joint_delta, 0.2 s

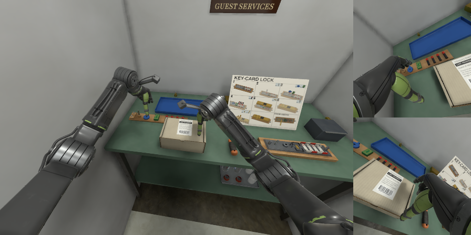R joints 46 23 -35 106 17 -102 51, 554 -167 1011, 5 4 -100, 96 -27 4, 72, tips 15 -12 123, 15 105 124, 6 43 74, -10 39 64, -22 39 59. L joints 68 8 -38 62 34 -83 28, 665 72 1048, -8 -13 -99, -99 9 7, 96, tips 15 12 123, 21 -106 124, 4 -106 125, -12 -107 122, -28 -105 102. Torso joints 476. Base. Head -6 41. Camera 109 -9 1452, 75 -8 -66, -11 -99 0

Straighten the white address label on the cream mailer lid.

R473568546586555463493501t500500500i500501500m500500500r500501501l500500500 L500499500496500503498500t500500500i500500500m500500500r500500500l500500500 T501 B500500500 E500500
